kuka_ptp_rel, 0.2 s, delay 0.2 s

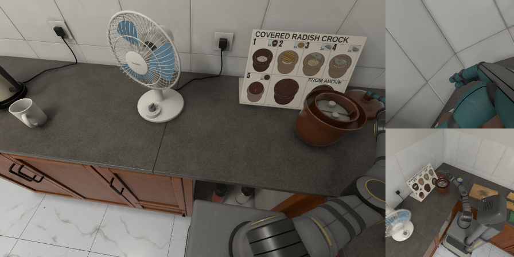R joints 68 89 79 39 63 0 -61, 644 -488 119, 98 13 -16, 14 -99 4, 81, tips 13 -10 103, 18 89 104, 3 90 105. Torso joints 442. Base. Camera 13 168 600, 59 9 -80, 15 -99 0

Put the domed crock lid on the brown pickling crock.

PTP_REL {A1 0.01, A2 -1.16, A3 -1.59, A4 0.18, A5 0.95, A6 0.13, A7 1.00}
SET_torso({t1 -19.3})
